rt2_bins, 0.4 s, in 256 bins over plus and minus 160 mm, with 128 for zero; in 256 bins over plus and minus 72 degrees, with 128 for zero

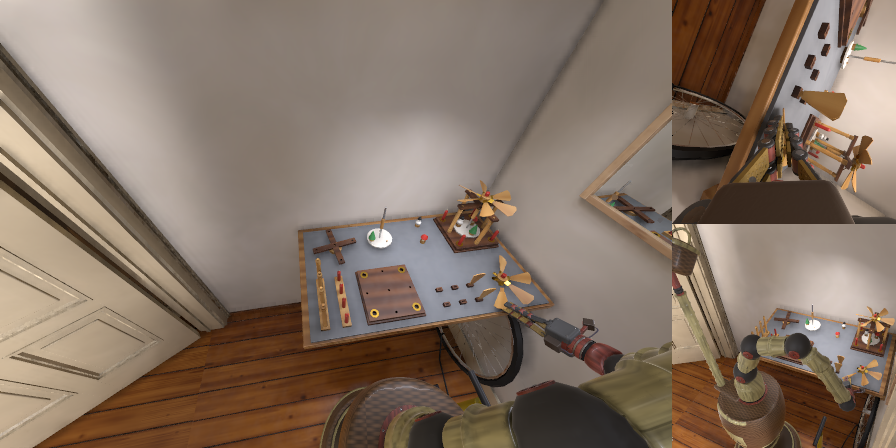R 403 -424 47, 80 33 -50, 31 49 81, 2. Base. Camera 54 186 826, 69 2 -72, 2 -100 0

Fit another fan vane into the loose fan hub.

0 129 129 128 128 128 128 254 128 128 128
